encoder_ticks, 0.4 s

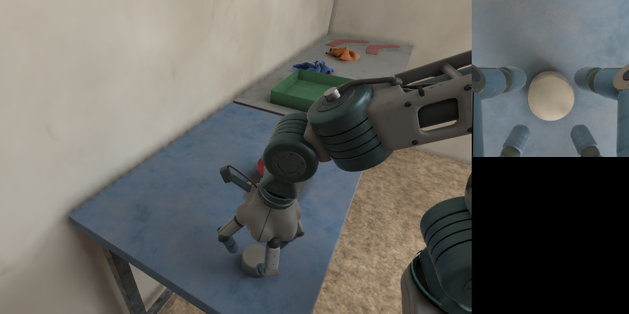R joints 73 -100 -4 132 9 43 151, 396 -58 74, 18 -3 -98, -64 -76 -10, 71, tips 0 -45 157, 45 0 158, 0 45 158, -45 0 158. Torso joints 552. Base. Camera 212 233 534, 52 -62 -59, -76 -65 2
2881,908,1999,3553,2148,2537,3766,71,0,-45,157,45,0,158,0,45,158,-45,0,158,552,0,0,2048

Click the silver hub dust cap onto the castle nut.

2860,1020,2109,3490,2046,2591,3747,71,0,-45,157,45,0,158,0,45,158,-45,0,157,552,0,0,2048
